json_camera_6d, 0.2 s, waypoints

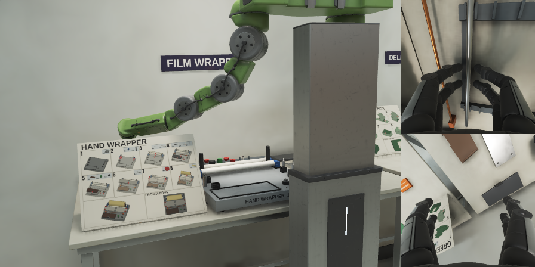R 710 -161 1776, 5 99 15, -96 0 29, 126, tips 18 -74 147, 18 74 147, -18 74 147, -18 -74 147. L -286 233 1408, 8 100 0, -22 1 98, 21, tips 18 19 147, 18 -18 147, -18 -19 147, -18 19 147. Base. Camera 462, -4 -99 -15
{"right": {"position": [0.710, -0.161, 1.776], "rotation": [-0.290, 0.158, -0.944, -0.956, -0.001, 0.293], "gripper": 0.126, "thumb": [0.018, -0.074, 0.147], "index": [0.018, 0.074, 0.147], "middle": [-0.018, 0.074, 0.147], "ring": [-0.018, -0.074, 0.147]}, "left": {"position": [-0.286, 0.233, 1.408], "rotation": [-0.972, 0.082, -0.221, -0.220, 0.015, 0.975], "gripper": 0.021, "thumb": [0.018, 0.019, 0.147], "index": [0.018, -0.018, 0.147], "middle": [-0.018, -0.019, 0.147], "ring": [-0.018, 0.019, 0.147]}, "base": [0.000, 0.000, 0.000]}

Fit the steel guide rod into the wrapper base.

{"right": {"position": [0.710, -0.161, 1.776], "rotation": [-0.290, 0.158, -0.944, -0.956, -0.002, 0.293], "gripper": 0.126, "thumb": [0.018, -0.074, 0.147], "index": [0.018, 0.074, 0.147], "middle": [-0.018, 0.074, 0.147], "ring": [-0.018, -0.074, 0.147]}, "left": {"position": [-0.286, 0.236, 1.408], "rotation": [-0.972, 0.080, -0.220, -0.220, 0.012, 0.975], "gripper": 0.021, "thumb": [0.018, 0.019, 0.147], "index": [0.018, -0.019, 0.147], "middle": [-0.018, -0.018, 0.147], "ring": [-0.018, 0.019, 0.146]}, "base": [0.000, 0.000, 0.000]}
